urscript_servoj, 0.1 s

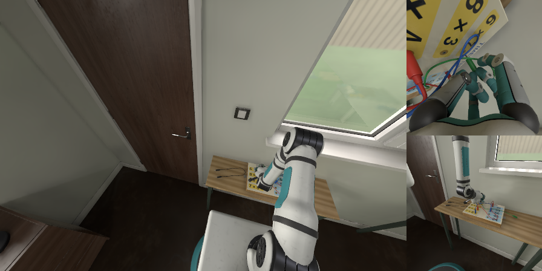R joints 9 66 115 4 -55 5, 619 -103 88, 78 -18 -60, 56 -22 80, 16, tips 0 28 100, 23 -8 146, 8 6 144, -8 7 144, -23 -7 146. Torso joints 871. Base. Camera 20 206 1016, 65 17 -74, 25 -97 0
servoj([0.1591, 1.1556, 2.0155, 0.0660, -0.9598, 0.0875])
rq_move(229)
set_thumb([0.000, 0.028, 0.100])
set_index([0.023, -0.008, 0.146])
set_middle([0.008, 0.006, 0.144])
set_ring([-0.008, 0.007, 0.144])
set_little([-0.023, -0.007, 0.146])
set_torso([0.871])
set_base([0.000, 0.000, 0.0000])

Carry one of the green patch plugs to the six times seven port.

servoj([0.1458, 1.1347, 2.0357, 0.0792, -0.9590, 0.0883])
rq_move(253)
set_middle([0.002, 0.006, 0.142])
set_ring([-0.002, 0.005, 0.141])
set_little([-0.023, -0.008, 0.146])
